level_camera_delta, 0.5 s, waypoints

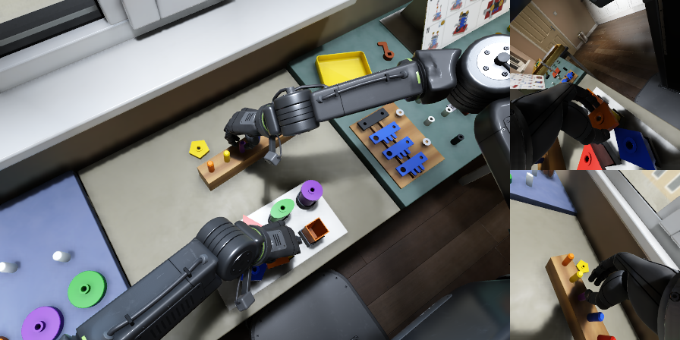R 1 641 321, 0 100 -1, -91 1 42, 14, tips 13 28 103, 19 54 104, 5 56 104, -8 34 55, -18 33 49. L 73 637 79, -1 100 -1, -95 -1 -30, 39, tips 12 -12 104, 20 -63 106, 5 -63 105, -8 -36 47, -18 -35 43. Base. Camera 1535, 4 93 37, 100 -5 0

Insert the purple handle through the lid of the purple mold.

R504510520501503500512t500492502i500504501m500503501r500499500l500500500 L594504558501472499485t502477495i499512497m500512496r500500500l500500500 B500500500
